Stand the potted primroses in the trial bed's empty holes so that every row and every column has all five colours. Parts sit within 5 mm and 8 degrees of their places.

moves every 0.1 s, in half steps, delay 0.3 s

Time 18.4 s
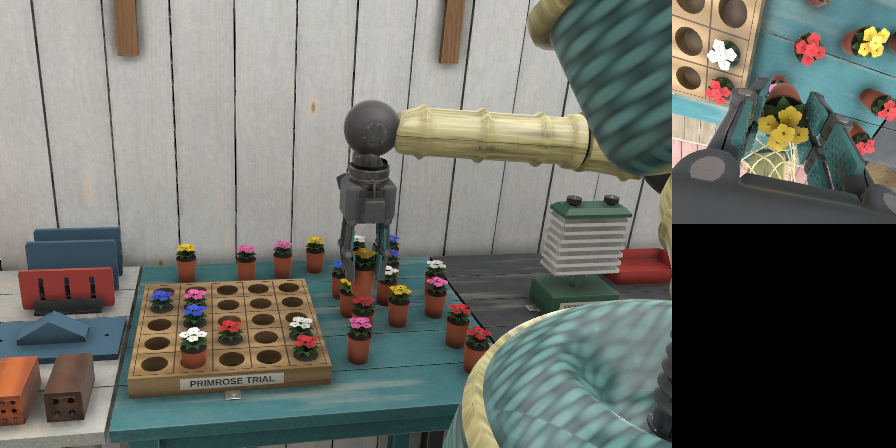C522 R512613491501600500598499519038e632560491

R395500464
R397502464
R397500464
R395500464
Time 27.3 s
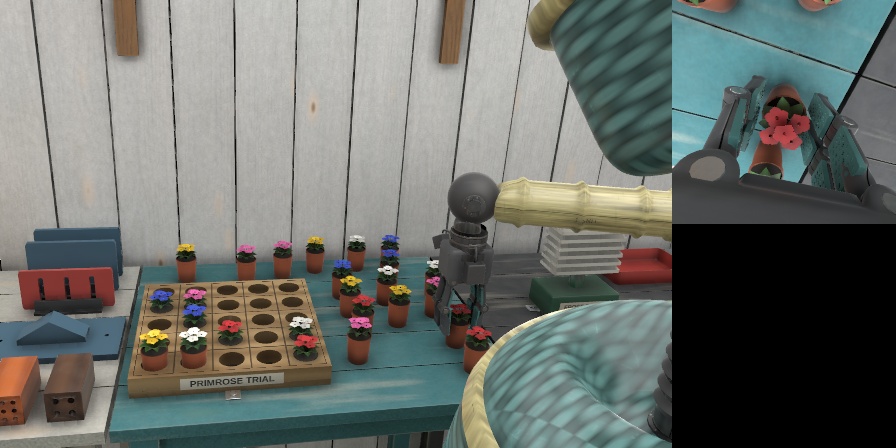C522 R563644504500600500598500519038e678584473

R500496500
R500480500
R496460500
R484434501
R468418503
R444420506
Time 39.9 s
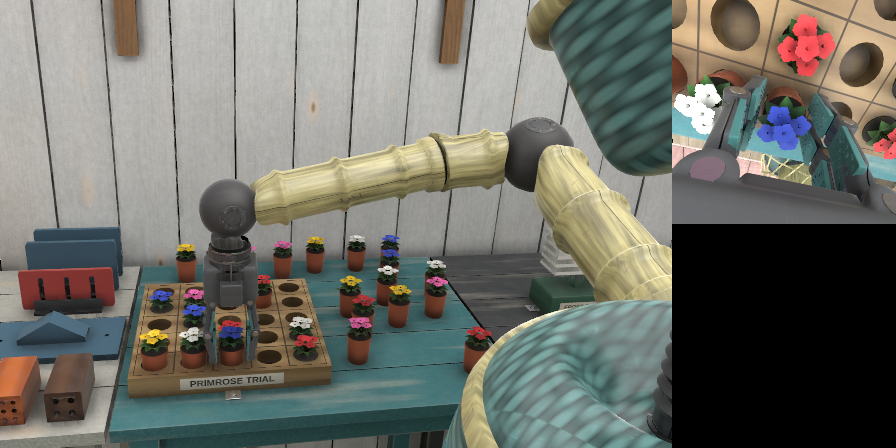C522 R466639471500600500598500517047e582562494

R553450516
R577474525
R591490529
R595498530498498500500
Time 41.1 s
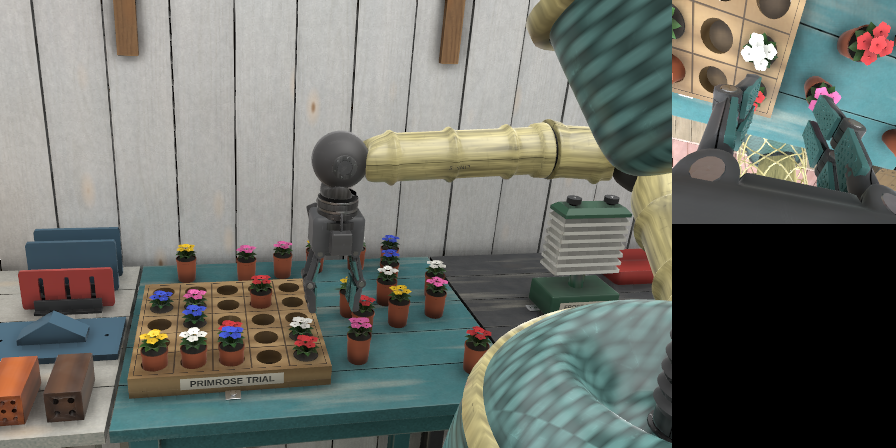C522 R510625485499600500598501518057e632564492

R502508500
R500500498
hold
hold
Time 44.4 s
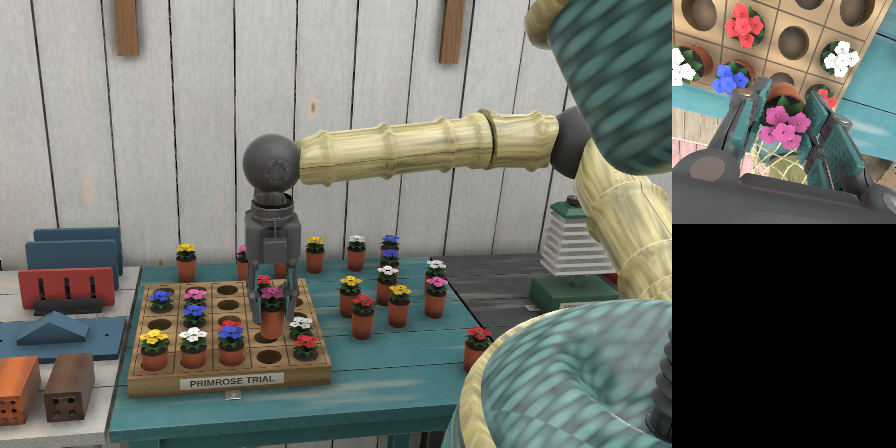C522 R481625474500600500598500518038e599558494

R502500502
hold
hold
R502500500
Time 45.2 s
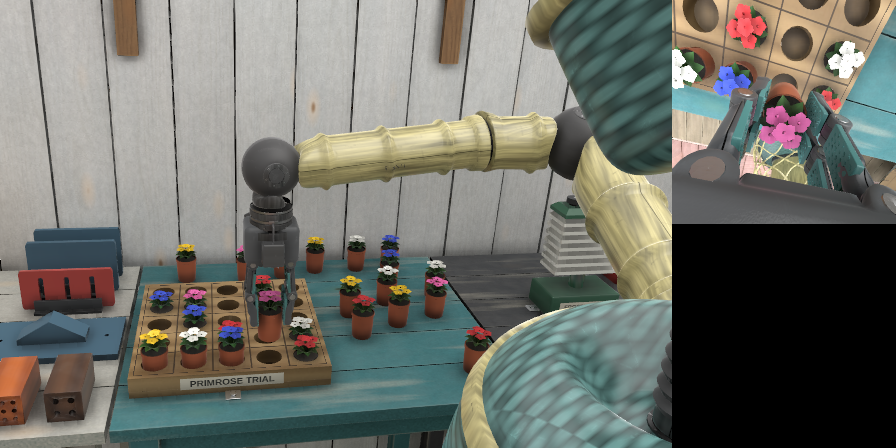C522 R481625474500600500598500517038e599558494

R500538500
R500550500
R500548500
R500544500
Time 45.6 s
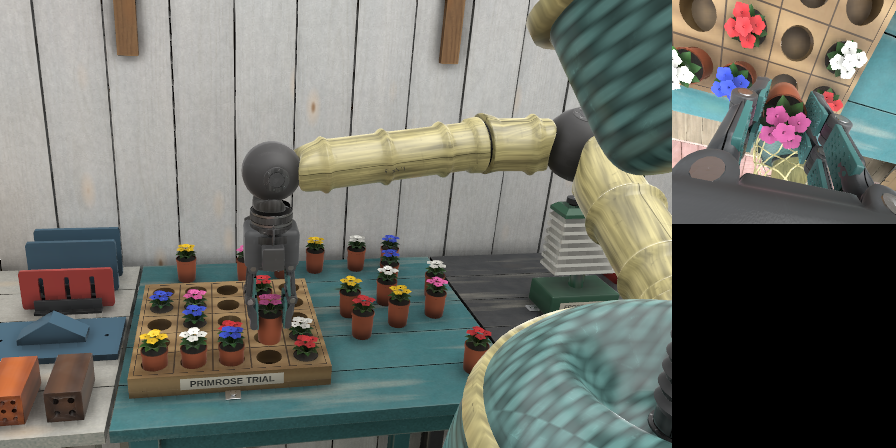C522 R481630474500600500598500517038e599560495

R500536500
R500524500
R500512498
R500504498
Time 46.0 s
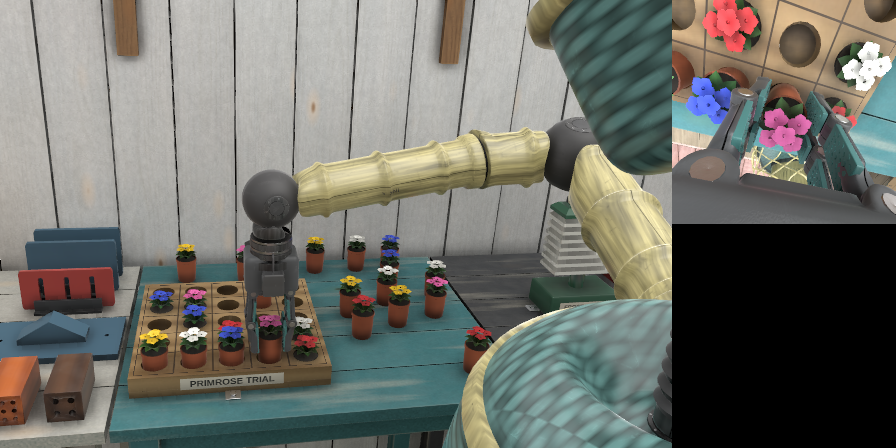C522 R481639474500600500598500517037e598564496

hold
hold
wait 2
R498500498
hold
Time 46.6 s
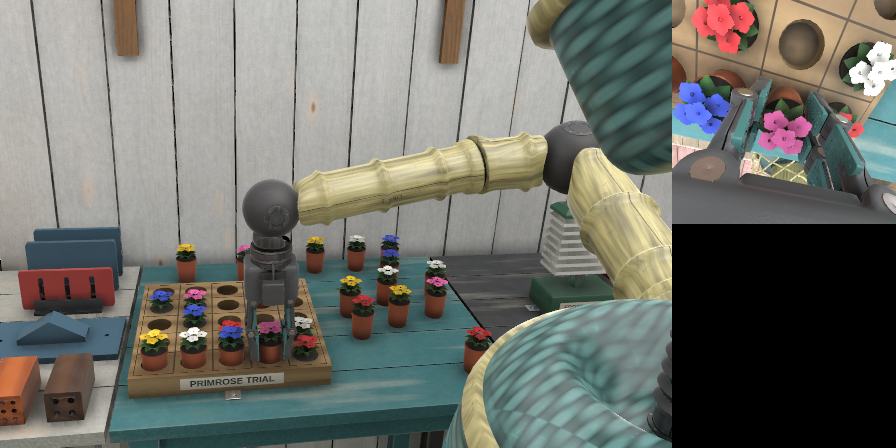C522 R481641474500600500598500517038e598564496

R498498498
hold
hold
R500504500
R500508500
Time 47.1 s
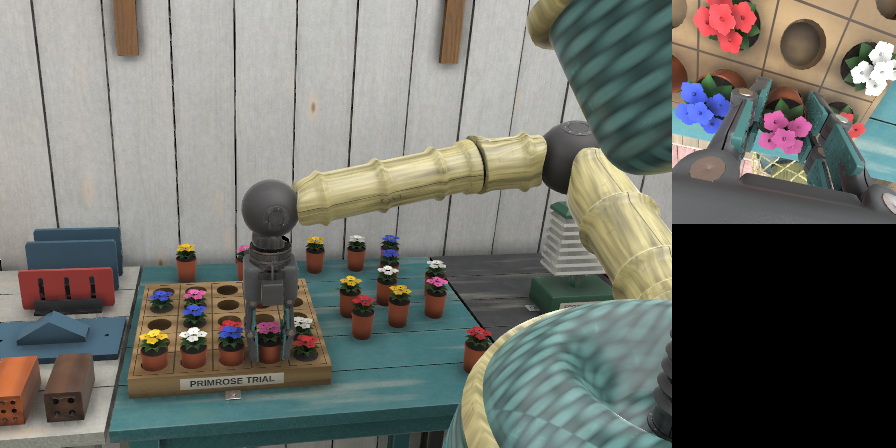C522 R481641474500600500598500517038e597564496

R500508500
hold
hold
R500502498500500500509
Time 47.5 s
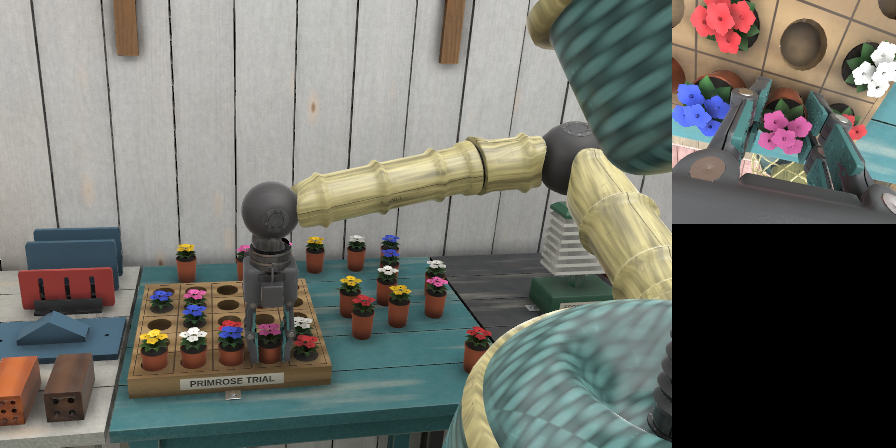C522 R481642474500600500598500517038e597565496

hold
hold
R498498500
R498496500
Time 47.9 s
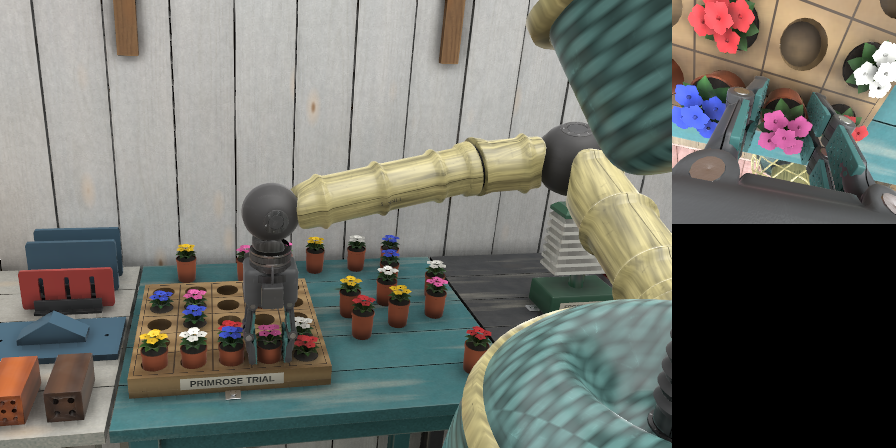C522 R481643474500600500598500517047e597565496

R500482500
R500462498
R502436498e508478494
R508422500500500500510
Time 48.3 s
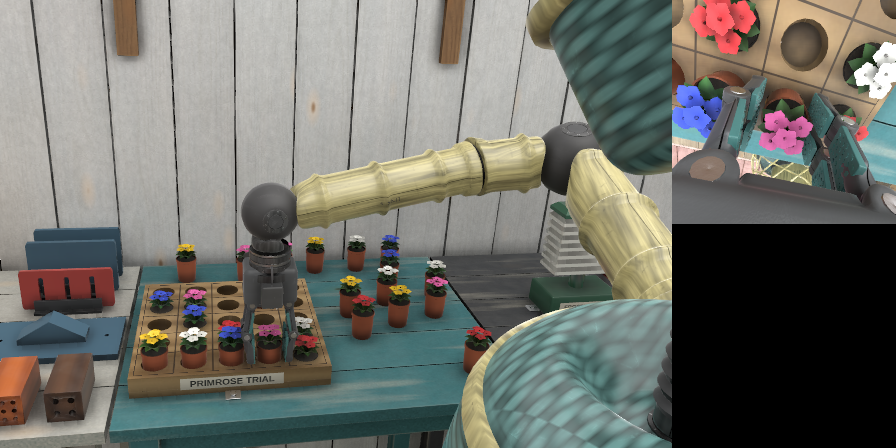C522 R481641474500600500598500517047e597564496

R534434505
R562456508
R586478509
R596492510
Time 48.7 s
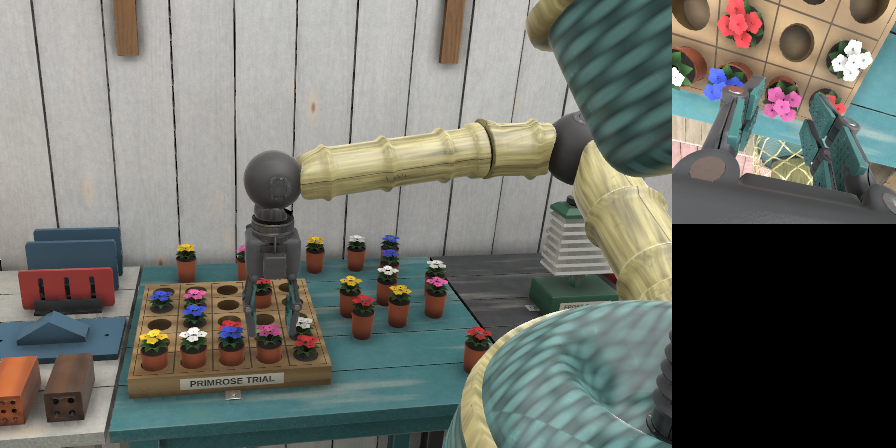C522 R484627474500600500598500517057e602559494

R600500510500498498500
R601500512e600520486
R601500512e601524482
R601500512e601528478
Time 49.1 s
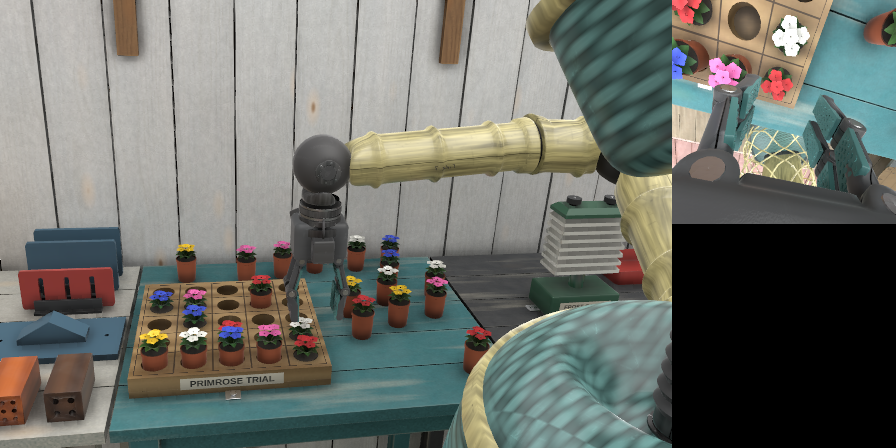C522 R504624476499600500598501518057e623560492

R598500510
R600500510
R600500510
R600500510
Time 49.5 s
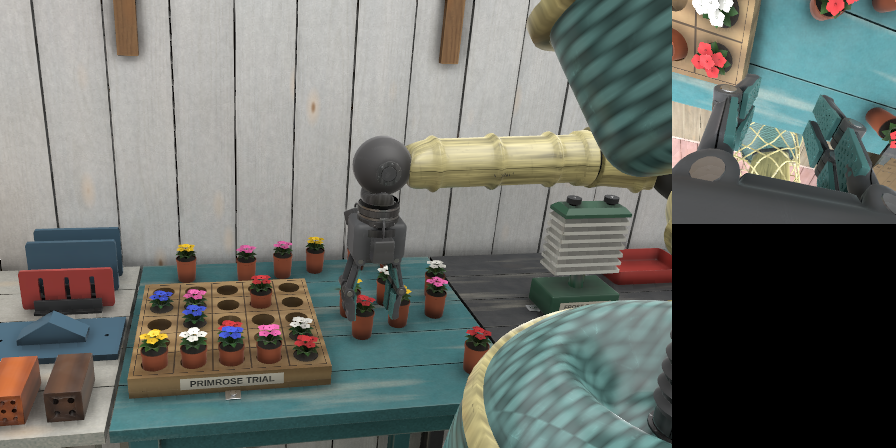C522 R526624479499600500598501518057e646565488

R600500510
R600502510
R594510510
R584518511
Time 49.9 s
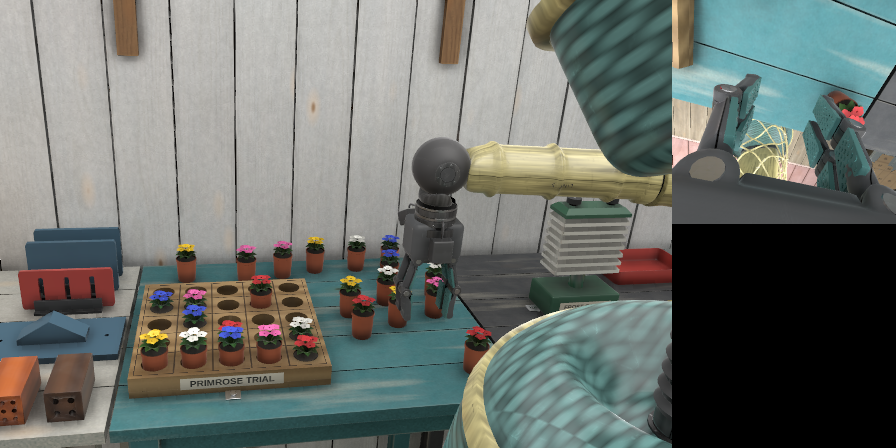C522 R548624481499600500598501518057e668573478

R556522508
R528524503
R508516500
hold
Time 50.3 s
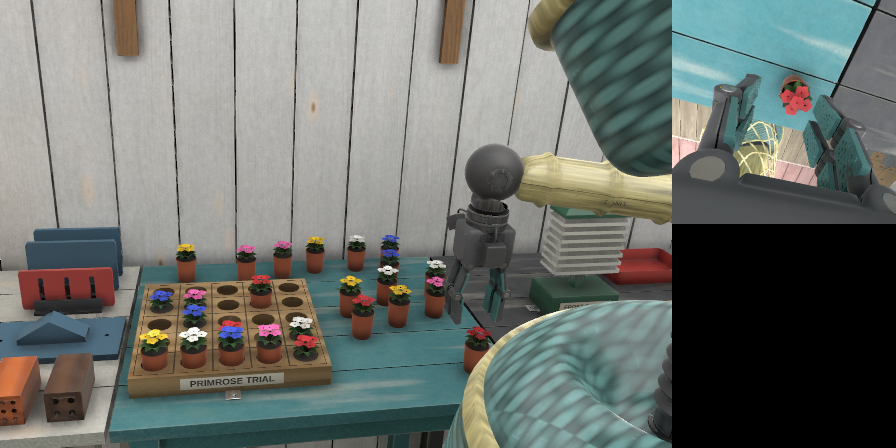C522 R567628483499600500598501518057e685582468

R500498500
hold
hold
hold
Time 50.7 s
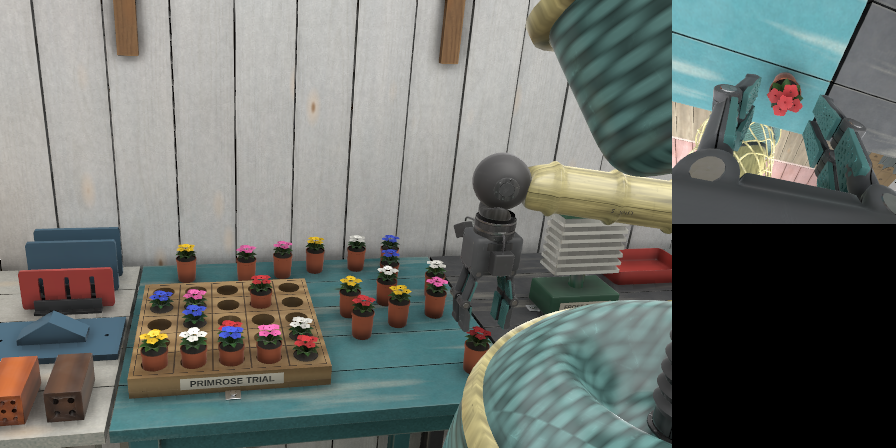C522 R567629483500600500598500518057e686583467

R500524500
R500550500
R500560500
R500556498500498500490
R498538498
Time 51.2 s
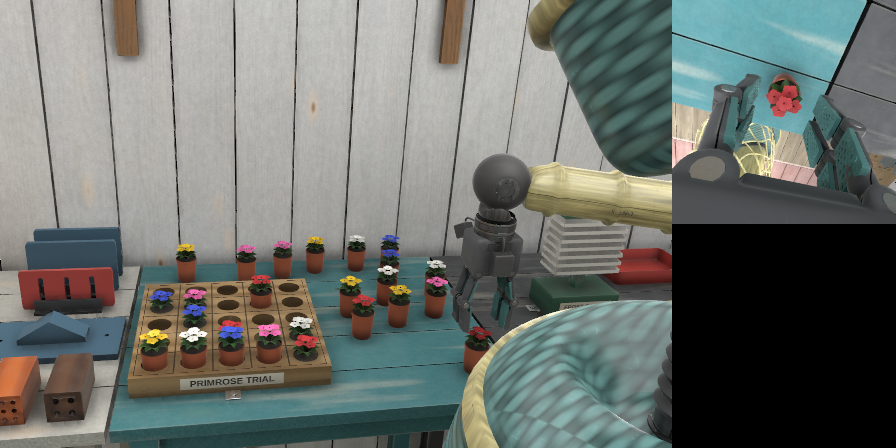C522 R568633484500600500598500518057e686584467

R500518498500500500500
hold
R500500500
R498500500500500500489
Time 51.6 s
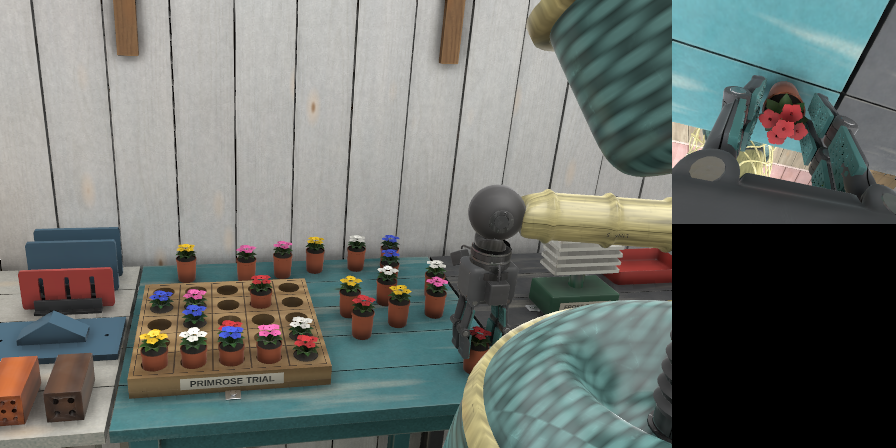C522 R567643484500600500598500519047e686586467

hold
hold
hold
R500496498
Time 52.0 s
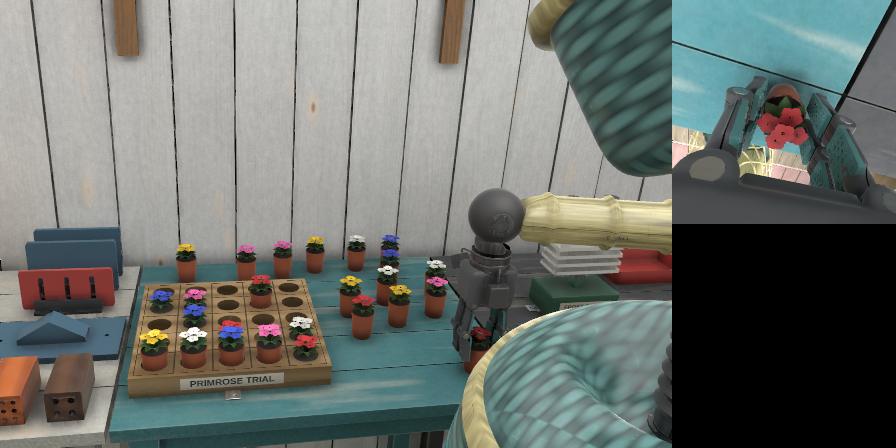C522 R568644484500600500598500519039e686586467

R498478498
R494456498
R478432501e477482517
R458416504
R430426507
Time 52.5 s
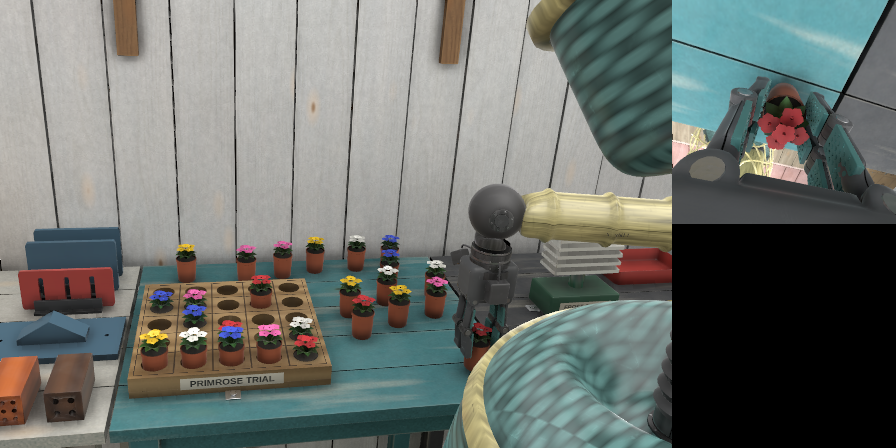C522 R567639484500600500598500519038e686585467

R410446505
R398468508
R394480508
R392492508
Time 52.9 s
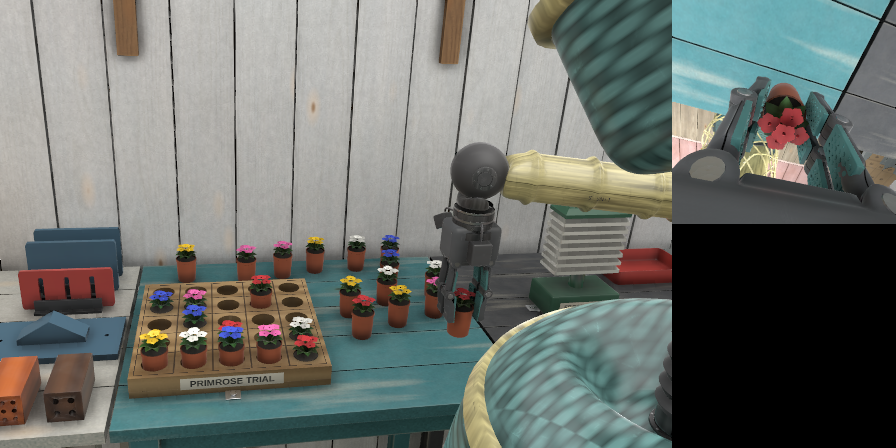C522 R553624485500600500598500519038e672575476

R390498508
R390500508
R392500508e397482532
R392500508
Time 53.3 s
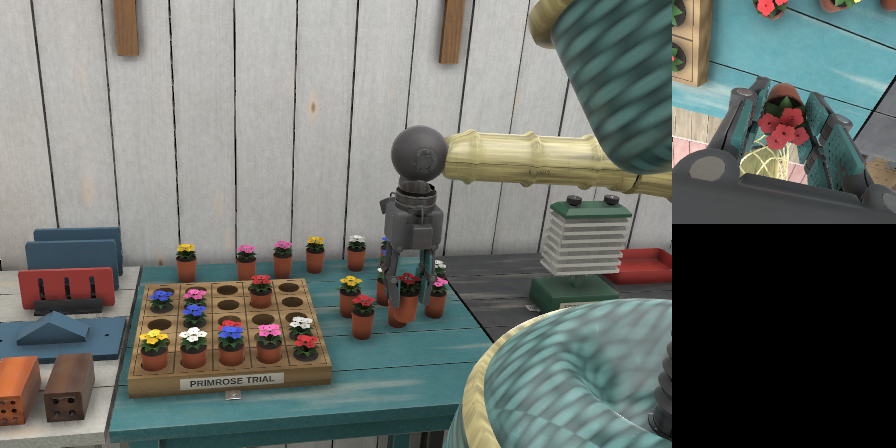C522 R530621487501600500598499519038e649565486

R392502510
R392500508502502502500
R392500508
R392500508
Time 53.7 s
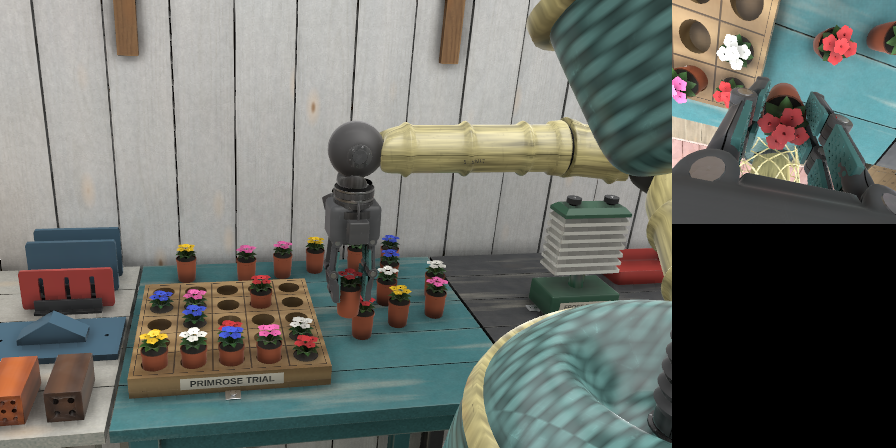C522 R506621489501600499598499519038e626561492

R390502510
R392502510
R392500510e396506498
R392500510
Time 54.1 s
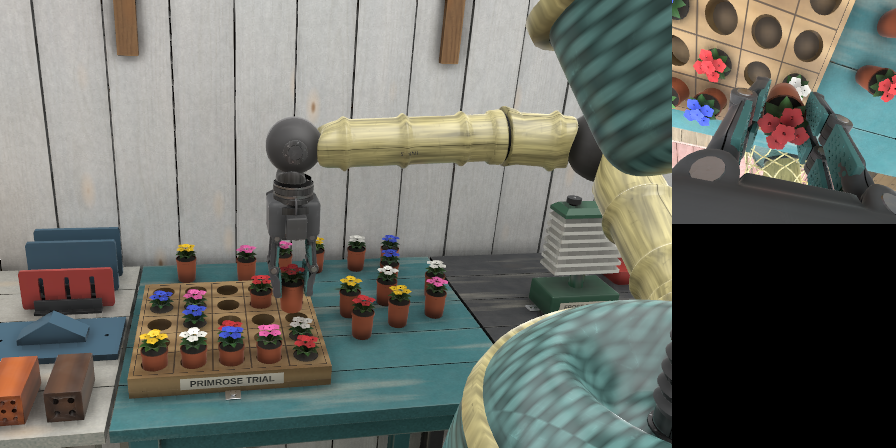C522 R483621491501600500598499518038e602558494

R392502510
R392500508
R392500508
R394504510
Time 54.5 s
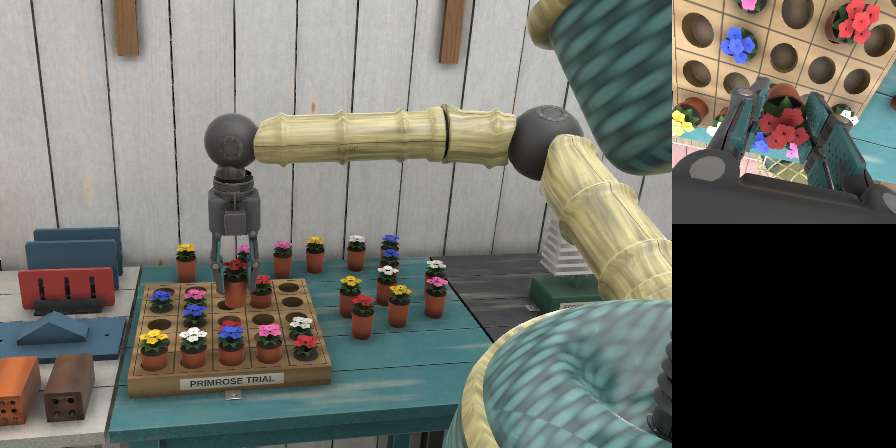C522 R459621493501600500598499518038e578558492

R404512510
R434518509
R464520505
R486514505
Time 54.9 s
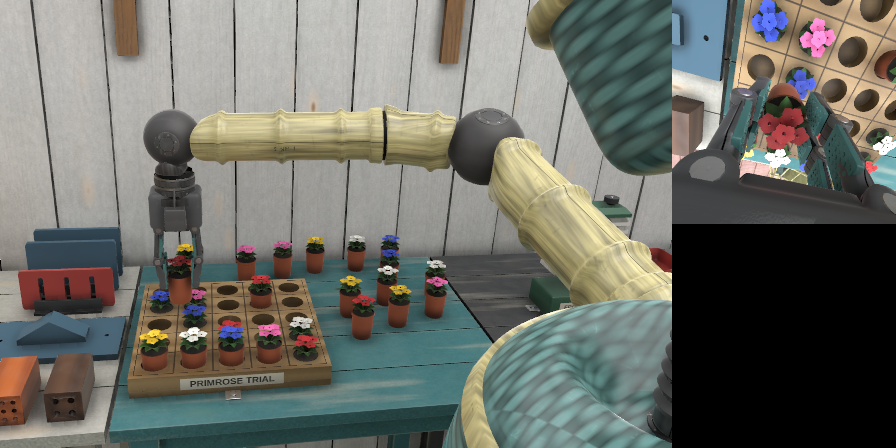C522 R436622495501600500598499518038e555561487

hold
hold
hold
R500522500
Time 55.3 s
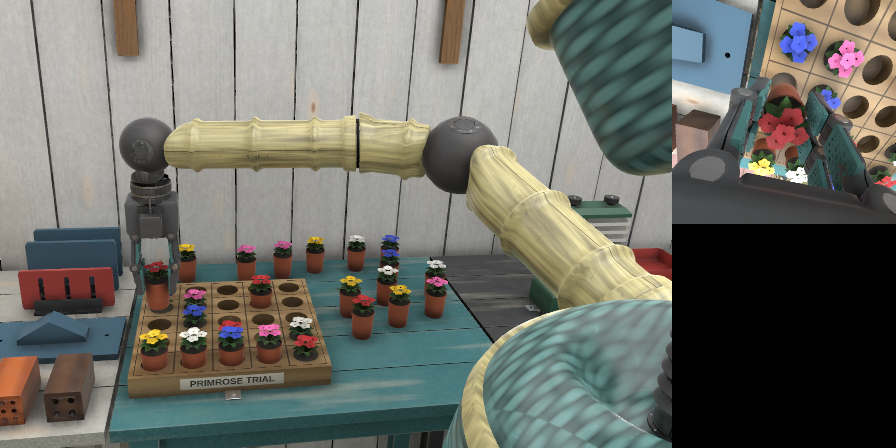C522 R431625496500600500598500518038e551563485

R500544500
R500546500
R500534500
R500528500
